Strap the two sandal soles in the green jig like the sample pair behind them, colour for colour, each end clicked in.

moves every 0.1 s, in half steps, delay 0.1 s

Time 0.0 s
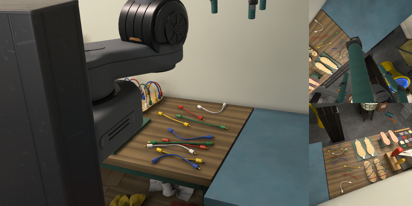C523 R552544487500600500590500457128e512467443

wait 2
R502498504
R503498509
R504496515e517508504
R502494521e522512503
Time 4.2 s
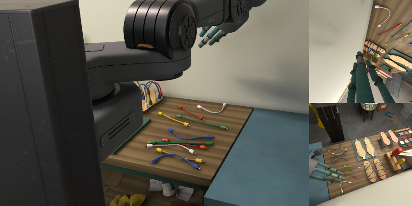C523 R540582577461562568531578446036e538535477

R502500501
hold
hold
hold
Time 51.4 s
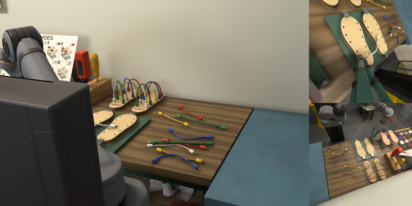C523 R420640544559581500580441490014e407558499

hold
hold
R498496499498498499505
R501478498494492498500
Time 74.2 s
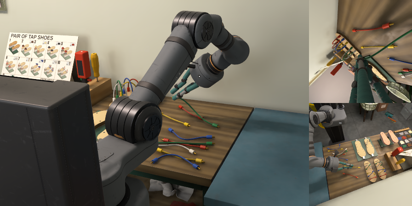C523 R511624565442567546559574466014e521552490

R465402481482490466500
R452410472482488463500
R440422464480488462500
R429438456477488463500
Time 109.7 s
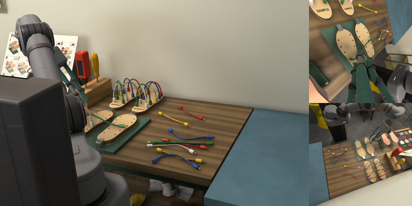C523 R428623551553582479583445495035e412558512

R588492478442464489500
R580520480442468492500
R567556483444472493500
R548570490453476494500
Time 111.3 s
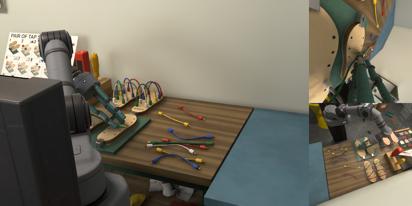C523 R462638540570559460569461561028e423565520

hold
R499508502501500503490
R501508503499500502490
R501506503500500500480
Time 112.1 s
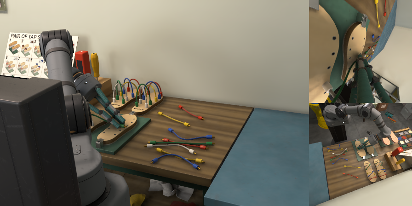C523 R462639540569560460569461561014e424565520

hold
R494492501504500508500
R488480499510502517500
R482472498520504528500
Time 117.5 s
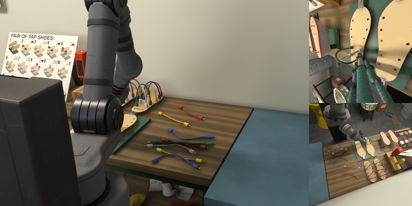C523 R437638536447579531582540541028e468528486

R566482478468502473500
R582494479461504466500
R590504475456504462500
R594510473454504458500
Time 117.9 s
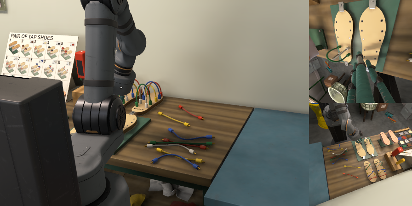C523 R452634532465593511590531531036e467526479

R597512472455504457500
R594512473456504455500
R594512473456504455500
R594512473456504455500
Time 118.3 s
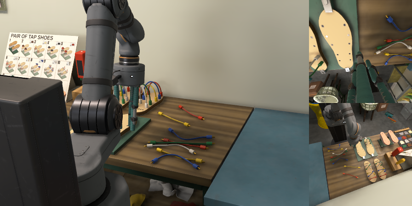C523 R472636526494598480597510521036e466530490

R593514471456504455500
R591514470457502453500
R591516470457502453500
R590516472457502453500
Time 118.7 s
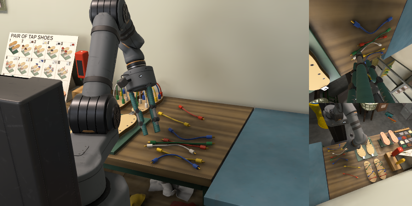C523 R490638520520586453597487519036e466542506

R590516472460500453500
R579514474465500459500
R558512479473500469500
R535508488484498481500
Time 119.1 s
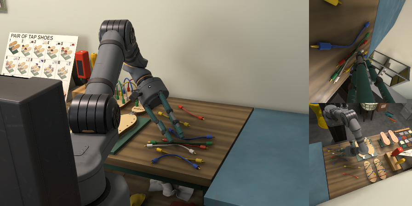C523 R510641514545556430589461525036e469560519

R513504495493498493500
hold
hold
hold
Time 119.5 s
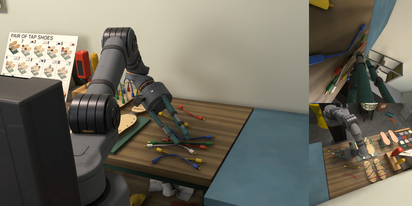C523 R513641513548550428586458528036e470566522

R512510482497500498495
R524516465495502497489
R528520459
R524518465500502500495
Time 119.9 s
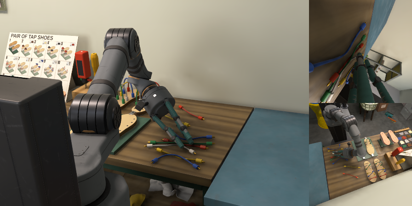C523 R517644508548547427586457529025e472566522

R512516479500502500500
R503514492
R500510500
R500508500500500500490
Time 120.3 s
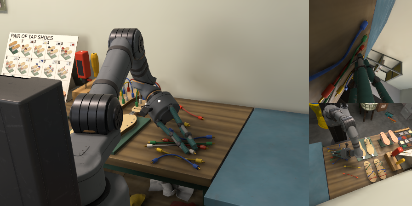C523 R519646504548547426586457528022e475567521

R500508500501500503490
R502508501501500503480
hold
hold
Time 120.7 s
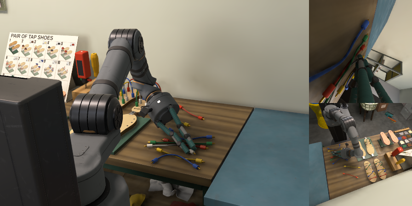C523 R518647504547547426586457528014e475567522

hold
hold
hold
R503482502503498502500
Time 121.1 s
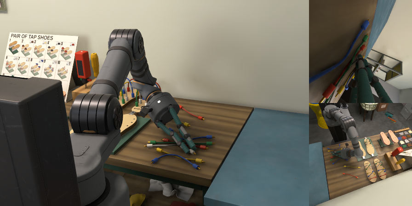C523 R519647504547547426586457528014e475567522

R501456503508500506500
R494428505521502515500
R492410509531502522500
R493402510535502527500
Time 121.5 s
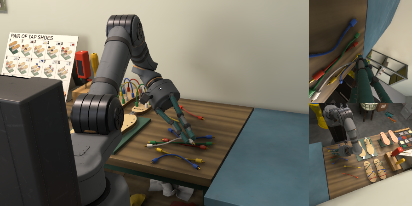C523 R518636506544559432589461523013e475556516

R492400512534504528500
R487402515536504529500
R484406520538504529500
R472422537542504531500
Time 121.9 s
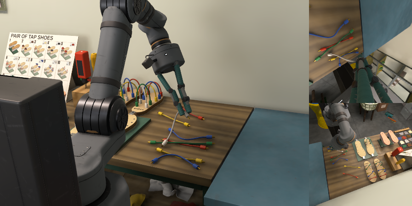C523 R516614509527583452596476512013e476535494

R460444555544504535500
R450470570542502534500
R446488575539502532500
R454498563530502523500
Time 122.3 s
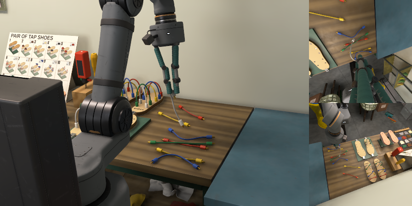C523 R507604521504598480600497506013e478528482

R467500548522502518500
R483500525513502509500
R494502508
R499502502502500501500
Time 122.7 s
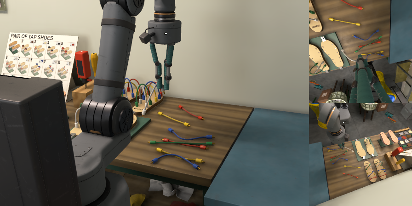C523 R501603529494600494600506504013e479528481

hold
R500500500
hold
hold
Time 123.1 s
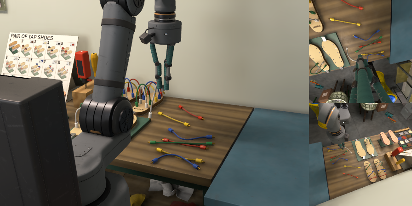C523 R501604529494600494600507505013e479528480

hold
hold
B500502500
B500510500
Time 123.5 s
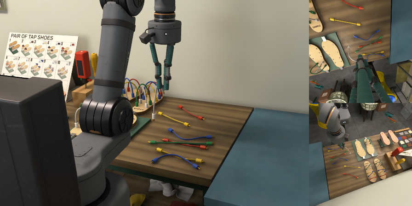C523 R501604529494600494600507505013e479528480

B500523500
B501536500
B501547501
B500556501
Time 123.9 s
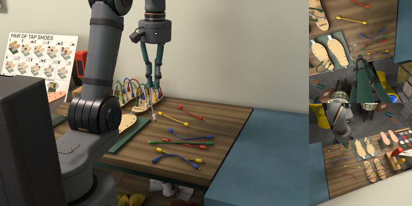C523 R491604534493600494600507505013e471528484

B500561501
B500563500
B501561500
B501556500
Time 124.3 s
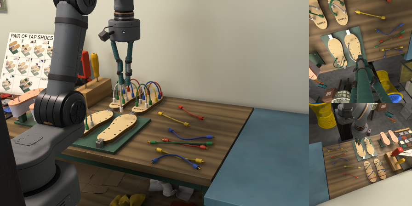C523 R466604546494600494600506505013e448528495

B500549501
B500539501
B500527500
B500514500
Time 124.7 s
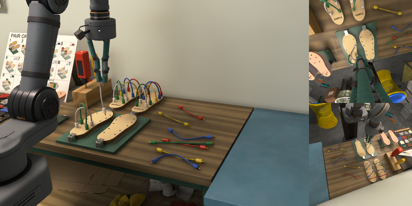C523 R449604554494600494600506505013e428528505

hold
hold
hold
hold
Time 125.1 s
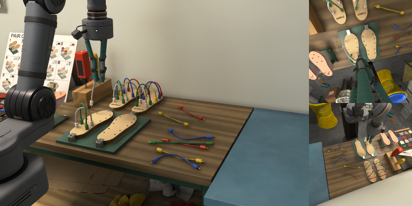C523 R447604555494600494600507505013e425528507

hold
hold
hold
hold
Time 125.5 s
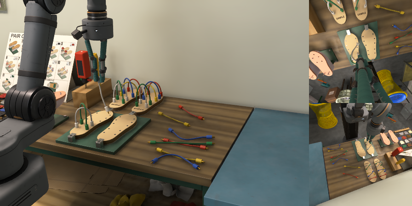C523 R447604555494600494600507505013e425528507

hold
hold
hold
hold
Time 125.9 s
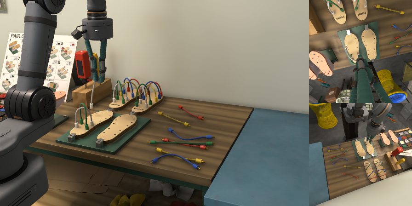C523 R447604555494600494600507505013e425528507

hold
hold
hold
hold
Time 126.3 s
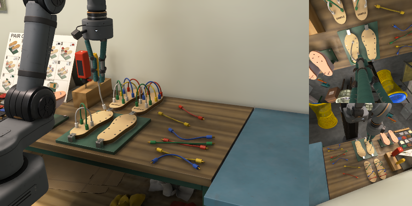C523 R447604555494600494600507505013e425528507

hold
hold
hold
hold
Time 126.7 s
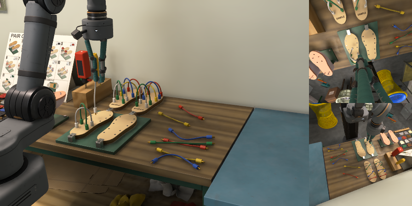C523 R447604555494600494600507505013e425528507

hold
hold
hold
hold
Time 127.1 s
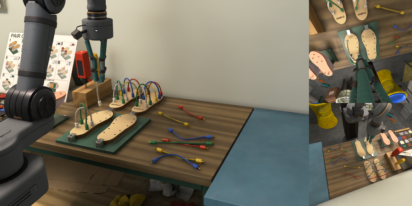C523 R447604555494600494600507505013e425528507

hold
hold
hold
hold
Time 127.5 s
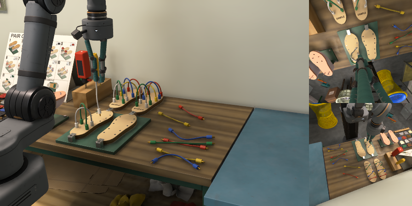C523 R447604555494600494600507505013e425528507

hold
hold
hold
hold
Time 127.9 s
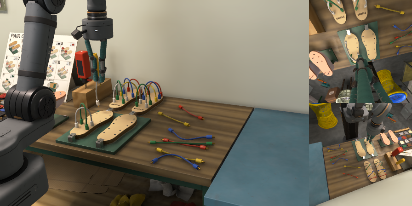C523 R447604555494600494600507505013e425528507

hold
hold
hold
hold
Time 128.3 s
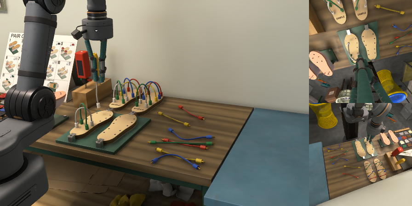C523 R447604555494600494600507505013e425528507

hold
hold
hold
hold
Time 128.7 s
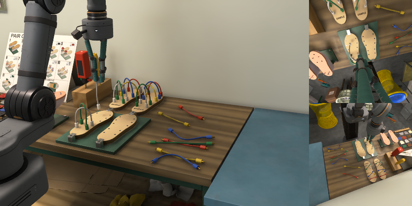C523 R447604555494600494600507505013e425528507

R502522497502502501500
R504542491502504504500
R508548471508502506500
R513544453517500507500
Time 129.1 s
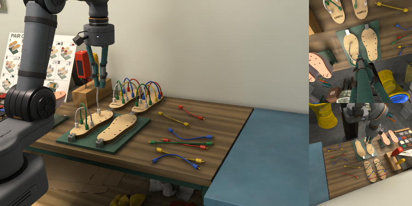C523 R447610554492600495600509504013e425528506

R514540441521500508500
R514540441520500509500
R516542445520500509500
R516542445520500509500
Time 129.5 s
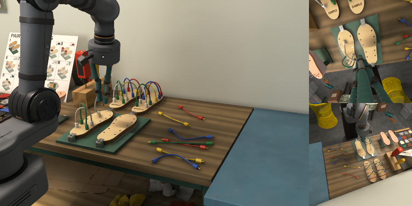C523 R450619542486598511599514505013e426524493

R520540446520500509500
R524540448520500509500
R529540452519500508500
R532540454519500508500
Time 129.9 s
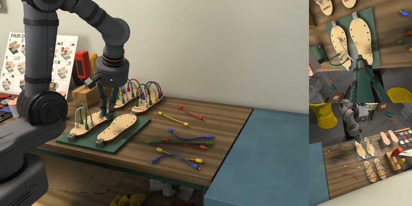C523 R455628530479594526598520507013e431523483

R527536465519500508500
R521530480515500506500
R512518494508500503500
hold
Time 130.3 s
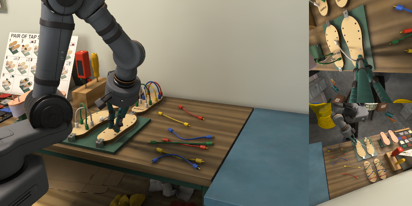C523 R460635524474589538597524510013e443524479

R500500500
hold
hold
hold
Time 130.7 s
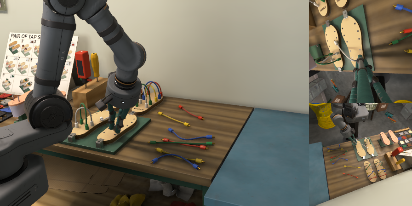C523 R460635524474589538597524510013e445525479

hold
hold
R500504500503498502500
R499510502505498506500
